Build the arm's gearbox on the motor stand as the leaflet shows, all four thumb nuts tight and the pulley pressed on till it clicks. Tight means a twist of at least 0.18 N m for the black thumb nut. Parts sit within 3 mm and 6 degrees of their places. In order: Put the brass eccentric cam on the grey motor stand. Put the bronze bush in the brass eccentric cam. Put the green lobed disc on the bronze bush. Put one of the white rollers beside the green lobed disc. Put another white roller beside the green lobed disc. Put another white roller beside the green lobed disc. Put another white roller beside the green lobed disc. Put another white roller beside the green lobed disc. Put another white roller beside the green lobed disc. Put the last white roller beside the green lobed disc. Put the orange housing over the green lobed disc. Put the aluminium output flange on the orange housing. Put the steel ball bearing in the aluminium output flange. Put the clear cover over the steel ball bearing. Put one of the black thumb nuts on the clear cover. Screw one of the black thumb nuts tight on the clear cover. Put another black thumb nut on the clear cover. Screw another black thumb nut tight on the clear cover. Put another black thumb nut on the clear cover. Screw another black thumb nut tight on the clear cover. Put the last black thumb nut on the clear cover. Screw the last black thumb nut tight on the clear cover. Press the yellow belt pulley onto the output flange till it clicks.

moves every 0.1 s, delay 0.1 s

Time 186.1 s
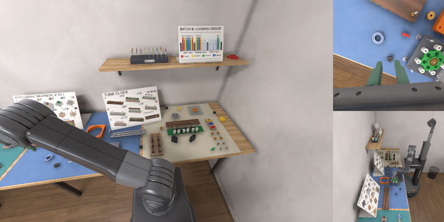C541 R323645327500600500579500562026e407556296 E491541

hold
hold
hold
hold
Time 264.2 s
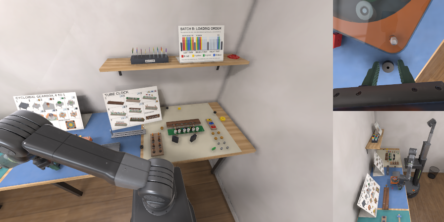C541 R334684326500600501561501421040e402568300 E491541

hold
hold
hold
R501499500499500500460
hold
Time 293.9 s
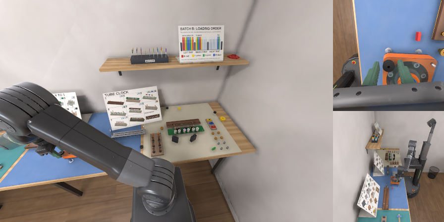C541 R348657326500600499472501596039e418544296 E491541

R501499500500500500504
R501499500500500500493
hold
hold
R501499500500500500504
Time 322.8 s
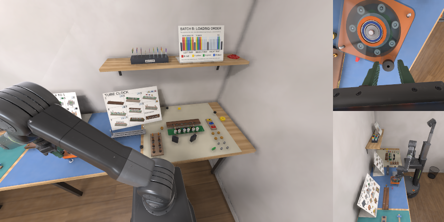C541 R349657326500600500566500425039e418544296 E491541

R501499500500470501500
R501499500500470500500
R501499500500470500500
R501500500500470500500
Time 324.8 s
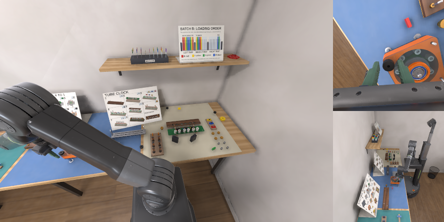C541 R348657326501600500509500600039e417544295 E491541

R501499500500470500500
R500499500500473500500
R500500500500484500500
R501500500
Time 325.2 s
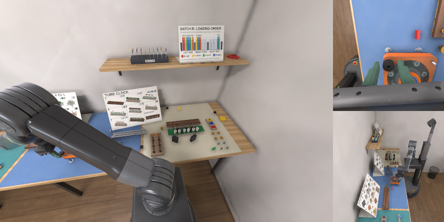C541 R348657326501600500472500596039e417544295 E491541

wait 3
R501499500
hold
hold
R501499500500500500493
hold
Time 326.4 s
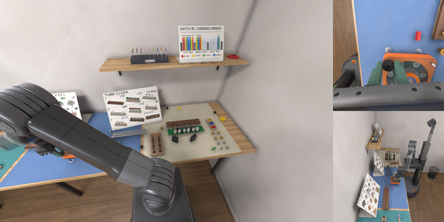C541 R348657326502600500472501596025e417544295 E491541

hold
hold
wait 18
R501499500500503501500
R501499500500518500500
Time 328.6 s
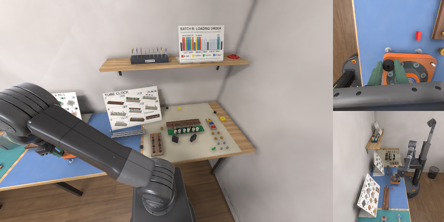C541 R348657326501600500474501596025e417544296 E491541

R501499500500533500500
R501499500500538500500
R501499500500539500500
R501499500500539500500
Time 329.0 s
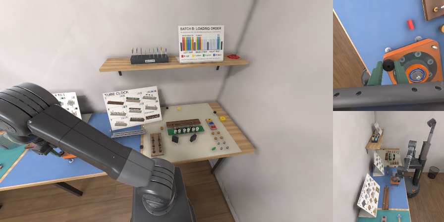C541 R348657326501600499527501596025e417544296 E491541

R501499500501539500500
R501499500501539500500
R501499500500539500500
R501499500500539500500
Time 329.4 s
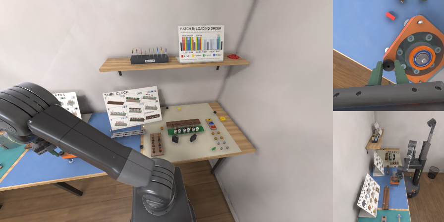C541 R348657326501600499572500570025e417544296 E491541

R501499500500539500500
R501499500500539500500
R501499500500539500500
R501499500500539500500
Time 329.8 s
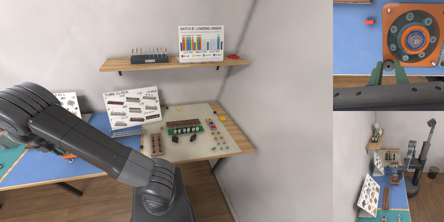C541 R348657326500600499599500510025e418544296 E491541

R501499500500539500500
R501499500500539500500
R501499500500539499500
R501499500500539499500
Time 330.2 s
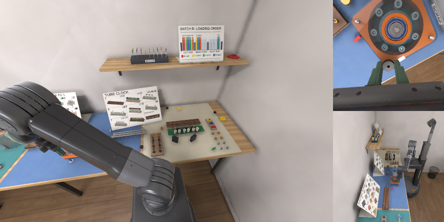C541 R349657326499600499588500452025e418544296 E491541

R501500500500539500500
R501500500500540500500
R501500500500540500500
R501500500500535500500
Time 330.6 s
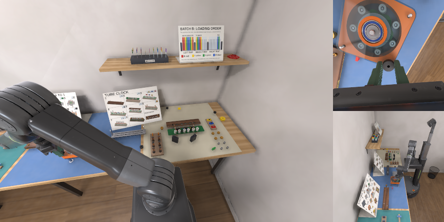C541 R349657326499600499545500411025e418544296 E491541

R501499500501520500500
R501499500501507500500
R501499500500501500500
hold
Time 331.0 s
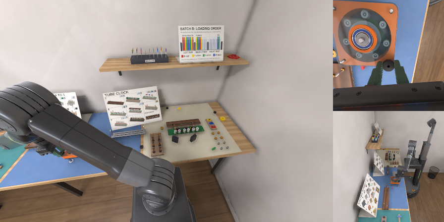C541 R349657326499600500528500404025e418544296 E491541

hold
R501499500500500500515
R501499500500500500514
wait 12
R501499500500497500500
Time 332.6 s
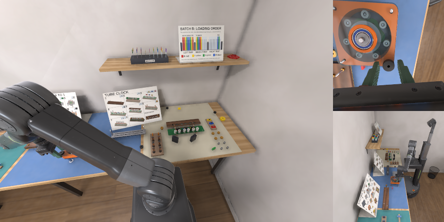C541 R349657326499600500528500404039e418544296 E491541

R501499500500486500500
R501500499500475500500
R501500499500470500500
R501499500500470500500
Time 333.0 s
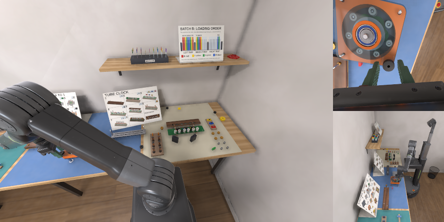C541 R349657326500600500552500415039e418544296 E491541

R501499500500470501500
R501499500500470501500
R501499500500470500500
R501499500500470500500
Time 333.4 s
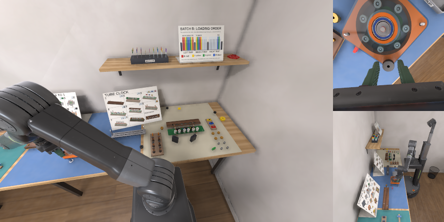C541 R349657326499600500585501447039e418544296 E491541

R501500500500469500500
R501499500500469500500
R501499500500470500500
R501499500500470500500
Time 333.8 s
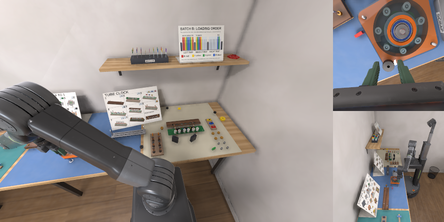C541 R348657326500600499600500491039e418544296 E491541

R501499500500470500500
R501499499500470500500
R501499499500470500500
R501499500500470500500
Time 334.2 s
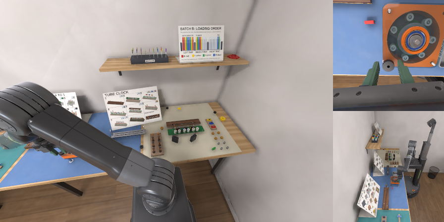C541 R348657326500600499593500536039e418544296 E491541

R501500500500470500500
R501500500500470500500
R501499500500469500500
R501499500500469500500
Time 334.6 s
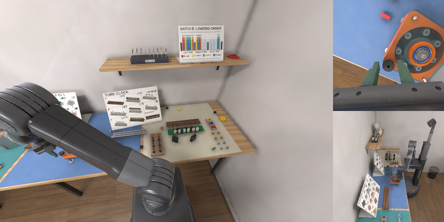C541 R348657326501600499571500570039e417544296 E491541

R501499500500470500500
R501499500500470500500
R501499500500470500500
R501499499500470500500
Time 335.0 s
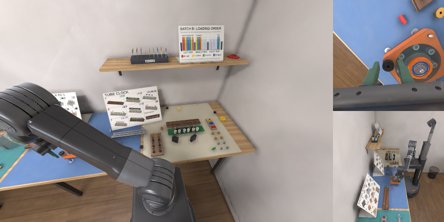C541 R348657326501600499526500597039e417544296 E491541

R501499499500470500500
R501499500500470500500
R502499500500473500500
R502499500500484500500
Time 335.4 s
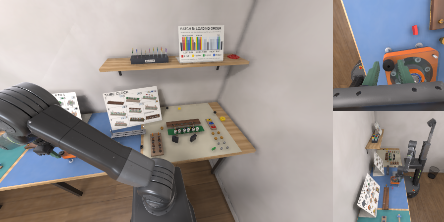C541 R348657326501600500481500598039e417544295 E491541

hold
R501500500500499500500
hold
hold
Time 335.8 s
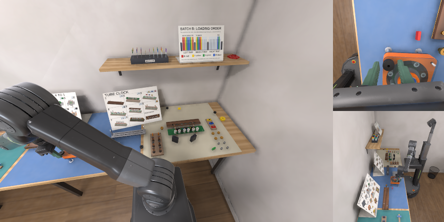C541 R348657326501600500471500596039e417544295 E491541

R500499500
hold
hold
R501499500500500500493
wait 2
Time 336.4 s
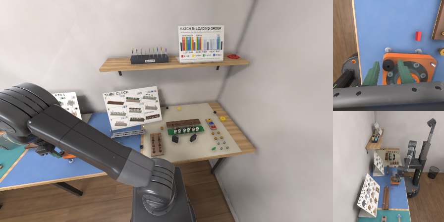C541 R348657326502600500472501596039e417544295 E491541

R501499500500500500504
R501499500500500500504
R501499500500500500504
hold
R501500499500500501504
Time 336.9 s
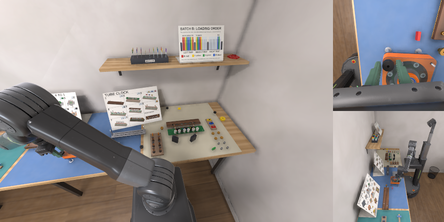C541 R348657326502600500472501596033e417544296 E491541

R501500499500500501504
R501499500500500500493
hold
hold
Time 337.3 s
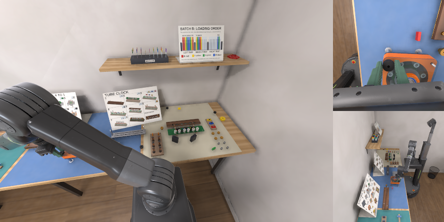C541 R348657326501600500472501596025e417544295 E491541

hold
hold
R501499500500500500493
R501499500500500500504
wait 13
R501499500500504500500
R501499500500519500500
R501499500500533500500
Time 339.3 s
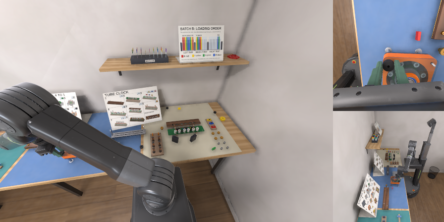C541 R348657326501600500478501597025e417544296 E491541

R501499500500538500500
R501499500500539500500
R501499500500539500500
R501499500501539500500
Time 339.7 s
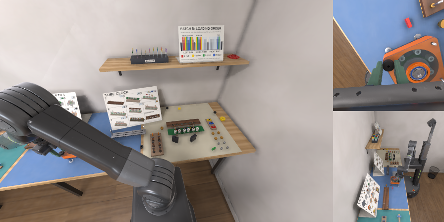C541 R348657326501600499535501594025e417544296 E491541

R501499500501539500500
R501499500500539500500
R501499500500539500500
R501499500500539500500
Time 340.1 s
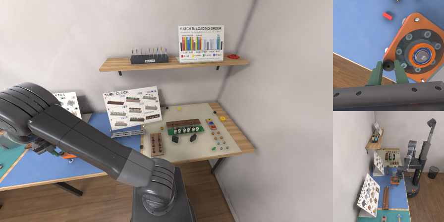C541 R348657326500600499581500558025e417544296 E491541

R501499500500539500500
R501499500500539500500
R501499500500539500500
R501499500500539500500
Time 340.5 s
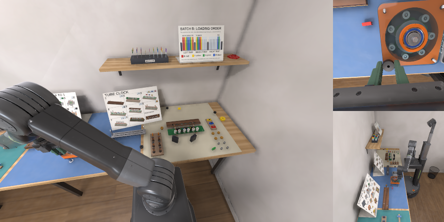C541 R348657326500600499600500502025e418544296 E491541

R501499500500539500500
R501500500500539499500
R501499500500539499500
R501499500500539500500
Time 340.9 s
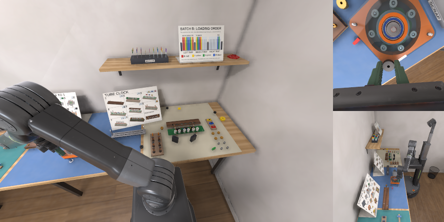C541 R349657326499600499588500452025e418544296 E491541

R501499500500539500500
R501499500500539500500
R501499500500536500500
R501499500500521500500
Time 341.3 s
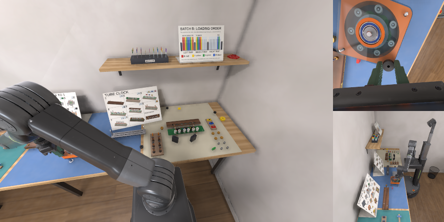C541 R349657326499600499539500408025e418544296 E491541

hold
R501499500500501500500
hold
hold
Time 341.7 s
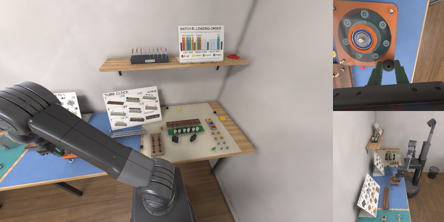C541 R349657326499600500528500404025e418544296 E491541

R501499500500500500514
hold
hold
hold
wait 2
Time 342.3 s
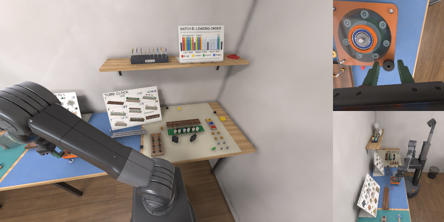C541 R349657326499600499528500404039e418544296 E491541

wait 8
R501499500500497500500
R501499500500486500500
R501500499500475500500
R501500499500470500500
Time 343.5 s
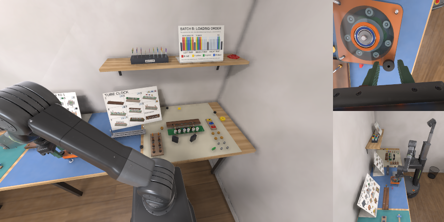C541 R349657326500600499547500412039e418544296 E491541

R501499500500469500500
R501499500500470501500
R501499500500470501500
R501499500500470500500
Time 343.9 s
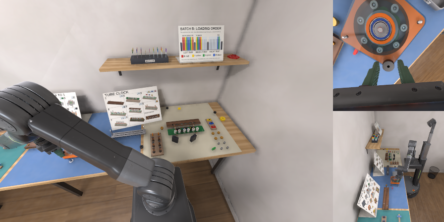C541 R349657326499600499582500442039e418544296 E491541

R501499500500470500500
R501499500500470500500
R501499500500470500500
R501500499500470500500
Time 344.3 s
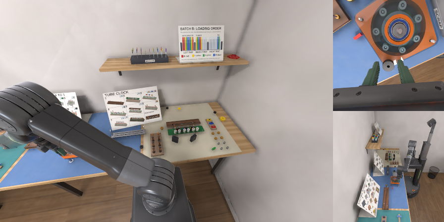C541 R349657326500600499599500485039e418544296 E491541

R501499499500469500500
R501499500500469500500
R501499500500470500500
R501499500500470500500
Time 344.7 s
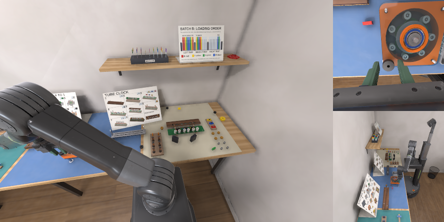C541 R349657326500600499595500531039e417544296 E491541

R501499500500470500500
R501499500500470500500
R501499500500470500500
R501499500500470500500
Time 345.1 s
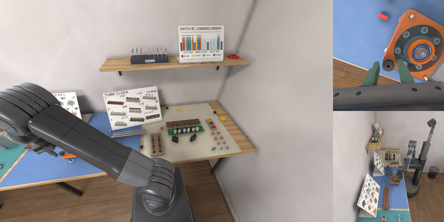C541 R348657326501600499571500570039e417544296 E491541

R501500500500470500500
R501500500500470500500
R501499499500469500500
R501499499500469500500
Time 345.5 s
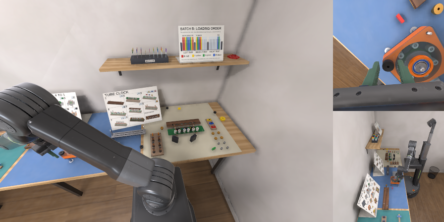C541 R348657326501600500532500595039e417544295 E491541

R501499500500470500500
R501499500500470500500
R501499500500470500500
R501499500500473500500
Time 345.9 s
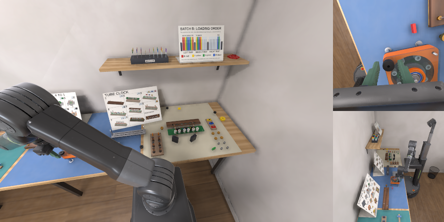C541 R348657326501600500486500599039e417544295 E491541

R501499500500484500500
hold
hold
R502500501
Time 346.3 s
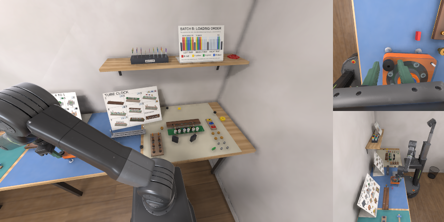C541 R348657326502600500472500596039e417544295 E491541

hold
R501499500
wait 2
R501499500500500500493
hold
